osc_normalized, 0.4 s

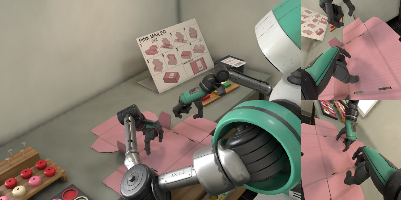R 471 -104 99, 10 12 -99, 69 71 15, 26, tips 16 18 107, 16 75 108, 6 43 74, -10 41 66, -21 39 59. L 523 37 33, -1 1 -100, -17 99 1, 46, tips 16 -5 124, 15 -89 125, 6 -43 74, -10 -41 66, -21 -39 60. Base. Camera -194 723 808, 62 -60 -50, -73 -68 -9

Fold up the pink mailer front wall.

[-0.256, 0.081, -0.097, 0.019, -0.074, -0.399, 0.47, 0.000, 0.000, 0.000, 0.000, 0.000, 0.000, 0.000, 0.000, 0.000, 0.000, 0.000, 0.000, 0.000, 0.000, 0.000, -0.006, 0.000, -0.174, 0.000, 0.000, 0.000, 0.01, -0.006, 0.008, 0.000, -0.001, -0.009, -0.001, 0.000, 0.000, 0.000, 0.000, 0.000, 0.000, 0.000, 0.000, 0.000, 0.000, 0.000, 0.000]
